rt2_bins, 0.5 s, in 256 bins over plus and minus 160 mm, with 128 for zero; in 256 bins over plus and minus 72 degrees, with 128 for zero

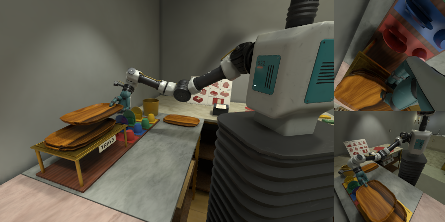R 609 -396 189, 49 86 -10, -3 -10 -99, 0, tips 16 27 123, 20 43 123, 4 42 123, -11 47 120, -28 48 109. Base. Camera 467 410 445, -17 -93 -32, -98 18 2

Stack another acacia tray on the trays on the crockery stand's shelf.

0 130 135 103 126 128 128 254 128 128 128 128 128 128 128 128 128 128 128 128 128 128 128 128 128 128
